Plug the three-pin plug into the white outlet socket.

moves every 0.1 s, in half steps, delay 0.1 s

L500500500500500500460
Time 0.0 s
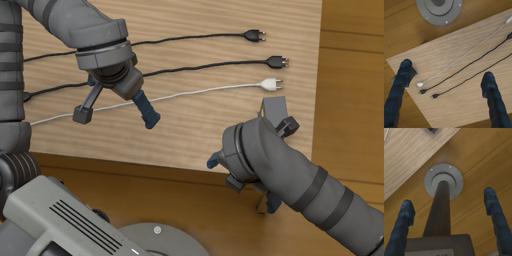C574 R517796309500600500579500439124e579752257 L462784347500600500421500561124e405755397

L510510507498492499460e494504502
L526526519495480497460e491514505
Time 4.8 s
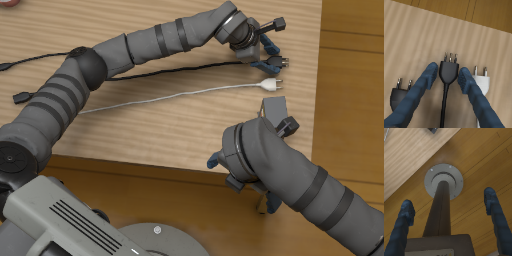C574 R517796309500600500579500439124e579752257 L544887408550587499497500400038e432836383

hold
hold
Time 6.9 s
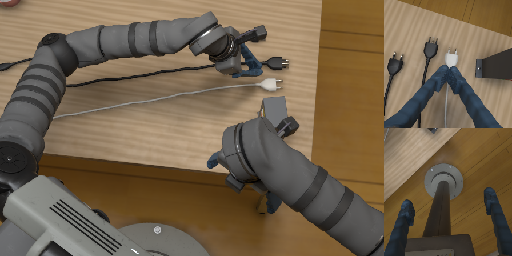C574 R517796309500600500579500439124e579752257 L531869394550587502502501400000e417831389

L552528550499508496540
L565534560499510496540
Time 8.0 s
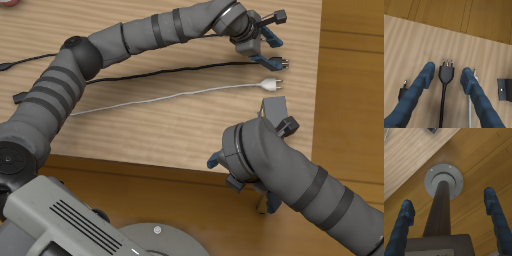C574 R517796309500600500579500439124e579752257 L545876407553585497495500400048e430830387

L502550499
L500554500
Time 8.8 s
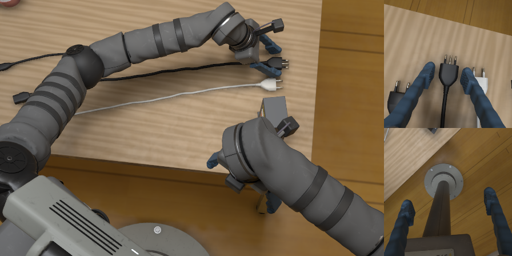C574 R517796309500600500579500439124e579752257 L545887407554584498495500400048e430835384

L500504500500500500460
L500504500500500500490
L500504500501498502490
L500504500501498502490
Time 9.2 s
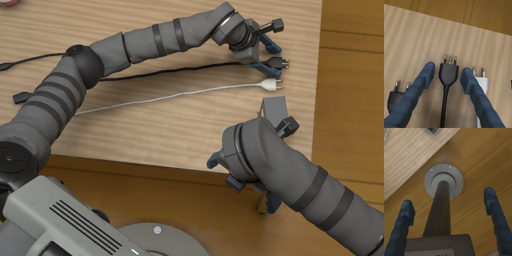C574 R517796309500600500579500439124e579752257 L545887407554584498495500400048e430835384

L500504500500500500461
hold
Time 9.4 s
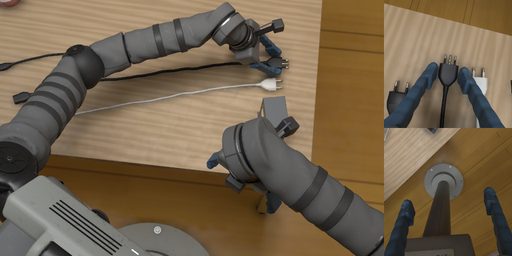C574 R517796309500600500579500439124e579752257 L545887407553585498496500400038e430835384

hold
hold
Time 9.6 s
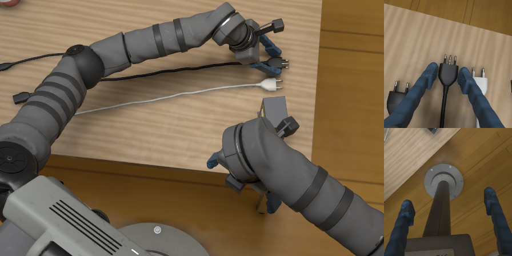C574 R517796309500600500579500439124e579752257 L545887407554584498496500400038e430835384

hold
hold
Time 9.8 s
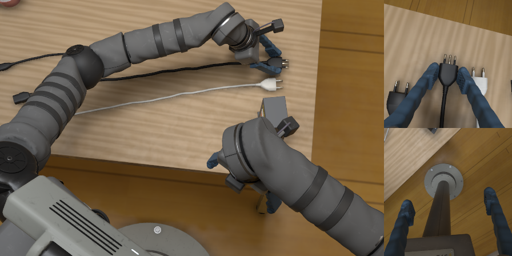C574 R517796309500600500579500439124e579752257 L545887407554584498495500400033e430835384

hold
L500482500e501498502
L497460497e496490507
L486432487500498500500e482482516
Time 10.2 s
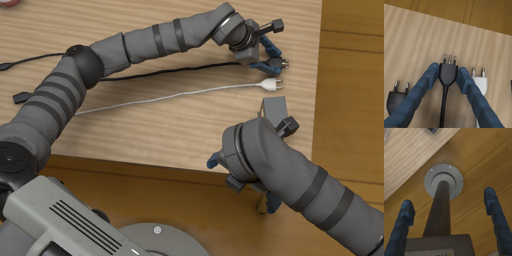C574 R517796309500600500579500439124e579752257 L545887407553584498496500400033e430835384

L471418473501496502500e465478523
L453422451501494502500
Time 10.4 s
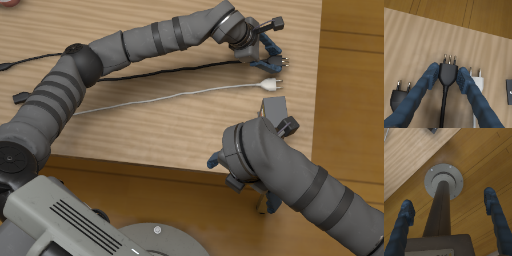C574 R517796309500600500579500439124e579752257 L544882406554584498496500400033e429834385

L437434435500492500500
L425450422498490501500
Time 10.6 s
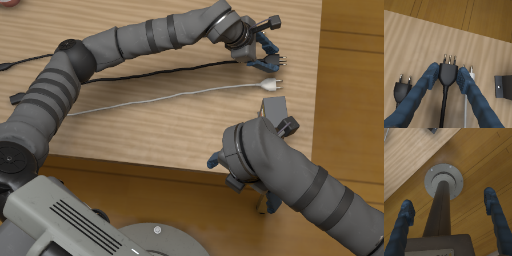C574 R517796309500600500579500439124e579752257 L541875403554584500498501400033e425832387

L420462417498490501500
L421470413498492501500
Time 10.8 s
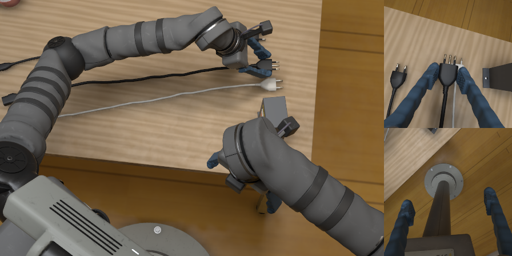C574 R517796309500600500579500439124e580752257 L535870397554584502501501400033e418832388

L425474407498492501500
L438474399499492502500
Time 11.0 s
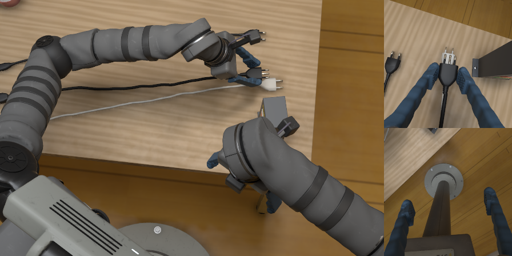C574 R517796309500600500579500439124e580752257 L528867390554584503504501400033e412833389

L456476390499492502500e483490505
L480478389e512482511
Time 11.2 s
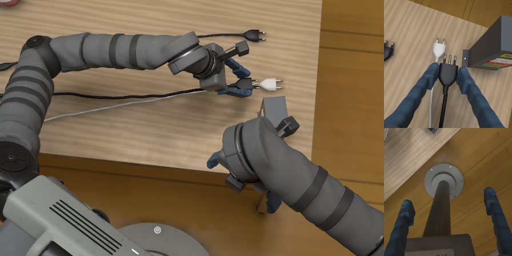C574 R517796309500600500579500439124e580752257 L522865382554584504506501400033e407833389

L499484394e534472515
L512488413498498501500e542466517
